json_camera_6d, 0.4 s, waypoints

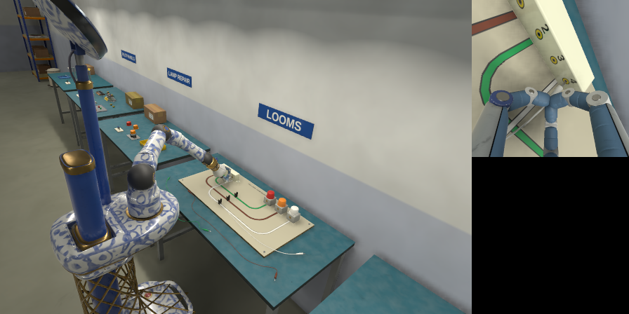R -54 139 1858, 46 51 73, 86 -4 -51, 1, tips 0 -9 133, 5 3 131, -8 6 133. Base. Camera 1022, 6 -89 -46
{"arm": {"position": [-0.054, 0.139, 1.858], "rotation": [0.230, -0.861, 0.453, 0.856, -0.042, -0.515], "gripper": 0.001, "thumb": [0.000, -0.009, 0.133], "index": [0.005, 0.003, 0.131], "middle": [-0.008, 0.006, 0.133]}, "base": [0.000, 0.000, 0.000]}

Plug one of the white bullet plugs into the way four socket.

{"arm": {"position": [-0.050, 0.143, 1.861], "rotation": [0.230, -0.859, 0.457, 0.859, -0.042, -0.511], "gripper": 0.000, "thumb": [0.000, -0.002, 0.128], "index": [0.001, 0.000, 0.128], "middle": [0.000, 0.000, 0.127]}, "base": [0.000, 0.000, -0.001]}
